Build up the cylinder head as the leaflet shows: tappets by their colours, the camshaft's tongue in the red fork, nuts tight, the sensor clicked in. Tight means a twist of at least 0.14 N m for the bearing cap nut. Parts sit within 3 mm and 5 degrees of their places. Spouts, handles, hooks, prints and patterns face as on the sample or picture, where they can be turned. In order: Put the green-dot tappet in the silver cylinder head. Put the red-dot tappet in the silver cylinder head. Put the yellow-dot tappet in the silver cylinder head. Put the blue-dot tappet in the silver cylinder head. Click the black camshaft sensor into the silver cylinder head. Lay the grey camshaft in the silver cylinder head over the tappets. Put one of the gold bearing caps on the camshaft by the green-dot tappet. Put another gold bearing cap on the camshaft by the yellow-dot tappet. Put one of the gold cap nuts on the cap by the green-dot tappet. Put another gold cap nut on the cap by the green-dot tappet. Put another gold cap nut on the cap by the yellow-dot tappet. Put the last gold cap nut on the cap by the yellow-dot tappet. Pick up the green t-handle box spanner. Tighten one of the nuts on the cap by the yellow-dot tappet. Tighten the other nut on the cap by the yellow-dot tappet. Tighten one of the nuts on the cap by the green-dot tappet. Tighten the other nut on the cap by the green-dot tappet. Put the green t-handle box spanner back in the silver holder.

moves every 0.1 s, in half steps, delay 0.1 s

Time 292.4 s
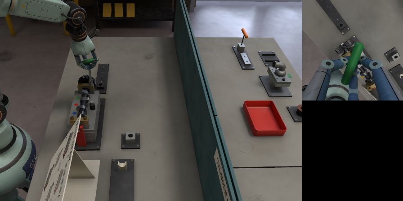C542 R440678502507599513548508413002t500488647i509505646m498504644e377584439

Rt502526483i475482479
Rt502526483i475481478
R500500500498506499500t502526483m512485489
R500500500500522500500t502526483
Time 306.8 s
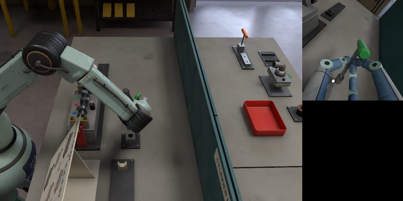C542 R495705470500555584600495503003t500486646i504505644m494505643e431614427

R511504508533502502500
R511506506533500502500
R512510507530500503500
R511518508530502503500m523485481
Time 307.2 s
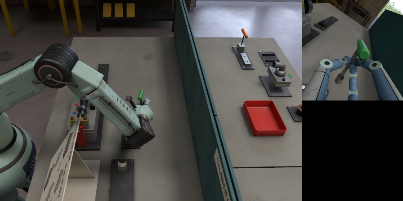C542 R498705472500533594600496502003t500486646i504505644m494505643e438623424

R508526509530502503500
R510534507526500502500
R510538507526500502500
R508536506523500502500
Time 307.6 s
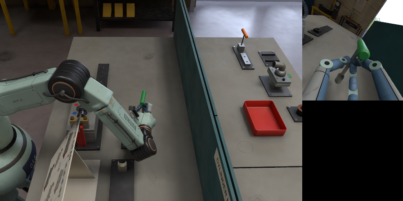C542 R500710474499512599600498501003t500486646i504505643m494505643e445637422

R506534505519500502500
R504526505513502500500
R502516504507502500500
R499506502504500501500
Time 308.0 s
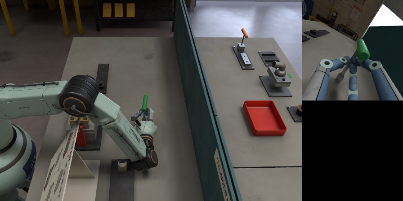C542 R502717475500498600600499500003t500486646i504505643m494505643e450649422

R500500500
hold
R500500500
hold
R500500503497500500500
